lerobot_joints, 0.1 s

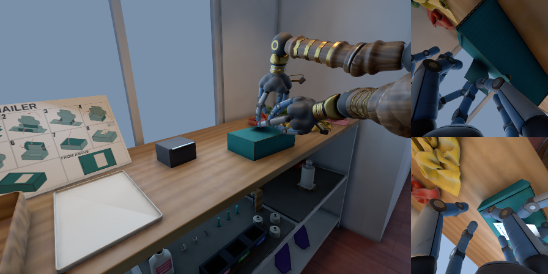R joints -56 14 58 100 -18 -91 -104, 660 -215 140, 26 -12 -96, -13 98 -16, 115, tips 0 -48 179, 24 -1 181, 0 87 179, -19 0 179. L joints -29 -4 -27 86 -74 -56 86, 566 -120 123, 95 -1 -33, -33 0 -95, 0, tips 0 2 175, 65 0 179, 0 -13 179, -64 0 179. Torso joints 629. Base. Camera 86 498 305, 81 -50 -30, -54 -84 -6
{"right_j1.pos": -55.9, "right_j2.pos": 13.6, "right_j3.pos": 57.8, "right_j4.pos": 100.0, "right_j5.pos": -17.9, "right_j6.pos": -91.4, "right_j7.pos": -104.2, "right_grip.pos": 59, "right_thumb_x.pos": 0.0, "right_thumb_y.pos": -47.6, "right_thumb_z.pos": 178.6, "right_index_x.pos": 24.2, "right_index_y.pos": -0.8, "right_index_z.pos": 180.8, "right_middle_x.pos": -0.2, "right_middle_y.pos": 87.2, "right_middle_z.pos": 178.5, "right_ring_x.pos": -19.5, "right_ring_y.pos": -0.5, "right_ring_z.pos": 178.7, "left_j1.pos": -29.1, "left_j2.pos": -3.6, "left_j3.pos": -27.4, "left_j4.pos": 85.8, "left_j5.pos": -73.7, "left_j6.pos": -55.9, "left_j7.pos": 86.3, "left_grip.pos": 0, "left_thumb_x.pos": 0.0, "left_thumb_y.pos": 1.6, "left_thumb_z.pos": 174.8, "left_index_x.pos": 64.8, "left_index_y.pos": 0.0, "left_index_z.pos": 179.2, "left_middle_x.pos": 0.0, "left_middle_y.pos": -12.8, "left_middle_z.pos": 179.1, "left_ring_x.pos": -64.0, "left_ring_y.pos": -0.3, "left_ring_z.pos": 179.0, "t1.pos": 629.2, "forward.pos": 0.0, "left.pos": 0.0, "turn_left.pos": 0.0}

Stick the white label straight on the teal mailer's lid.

{"right_j1.pos": -56.6, "right_j2.pos": 13.2, "right_j3.pos": 57.5, "right_j4.pos": 99.4, "right_j5.pos": -17.7, "right_j6.pos": -90.9, "right_j7.pos": -103.1, "right_grip.pos": 59, "right_thumb_x.pos": 0.0, "right_thumb_y.pos": -47.0, "right_thumb_z.pos": 178.6, "right_index_x.pos": 24.5, "right_index_y.pos": -0.9, "right_index_z.pos": 181.0, "right_middle_x.pos": 0.0, "right_middle_y.pos": 87.9, "right_middle_z.pos": 178.7, "right_ring_x.pos": -19.3, "right_ring_y.pos": -0.4, "right_ring_z.pos": 178.6, "left_j1.pos": -29.2, "left_j2.pos": -3.6, "left_j3.pos": -27.6, "left_j4.pos": 85.3, "left_j5.pos": -71.6, "left_j6.pos": -56.1, "left_j7.pos": 85.5, "left_grip.pos": 0, "left_thumb_x.pos": 0.0, "left_thumb_y.pos": -8.1, "left_thumb_z.pos": 167.7, "left_index_x.pos": 65.1, "left_index_y.pos": 0.0, "left_index_z.pos": 179.2, "left_middle_x.pos": 0.0, "left_middle_y.pos": -1.1, "left_middle_z.pos": 172.9, "left_ring_x.pos": -64.2, "left_ring_y.pos": -0.3, "left_ring_z.pos": 179.1, "t1.pos": 629.2, "forward.pos": 0.0, "left.pos": 0.0, "turn_left.pos": 0.0}
